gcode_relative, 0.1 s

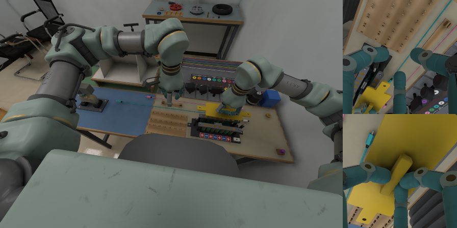R 427 -203 137, -1 0 -100, -100 2 1, 8, tips 0 -21 132, 6 5 132, -6 5 133. L 404 55 221, 0 0 -100, 50 87 0, 33, tips 0 24 146, 21 -12 146, -22 -13 147. Base. Camera 94 9 615, 51 8 -86, 14 -99 0

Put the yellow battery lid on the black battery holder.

T1 G91 G1 X-9.2 Y1.6 Z-3.9 A0.0 B0.3 C0.0 S0.0
T2 G91 G1 X-0.3 Y-0.1 Z0.1 A0.0 B0.0 C0.0 S33.2
